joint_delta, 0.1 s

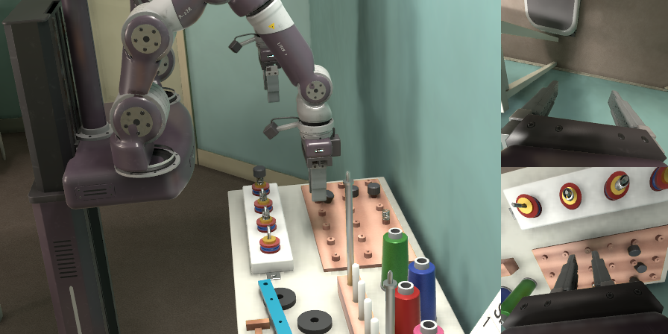R joints 5 14 29 107 0 31 -3, 394 -216 81, -1 0 -100, 2 100 0, 29. L joints 23 10 22 114 0 35 -23, 358 315 121, 0 0 -100, 0 100 0, 94. Torso joints 669. Base. Camera 198 -1622 776, 4 91 -41, 99 -8 -7

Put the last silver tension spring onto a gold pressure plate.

R493585475400502535505500 L500500500500500501500500 B500500500
